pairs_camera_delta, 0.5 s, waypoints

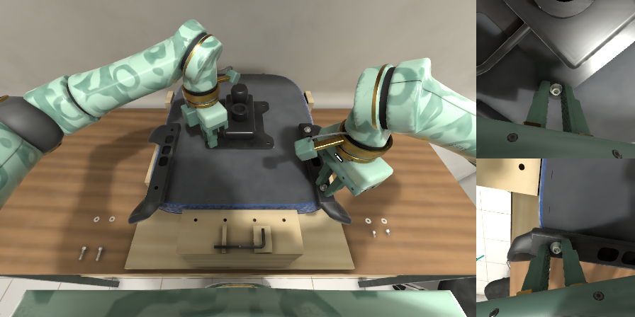R 178 54 397, 0 59 81, -38 -75 55, 17. L -70 -48 489, 0 59 81, 55 68 -49, 17. Base. Head 0 54. Camera 1387, 0 -58 -81

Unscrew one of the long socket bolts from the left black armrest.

R: position x=+0 y=-1 z=+0 rotation rx=+0.3 ry=+36.9 rz=+50.3 | L: position x=-1 y=+0 z=+0 rotation rx=+0.1 ry=+36.8 rz=+50.6 | base forward=+0 left=+0 turn_left=+0.0
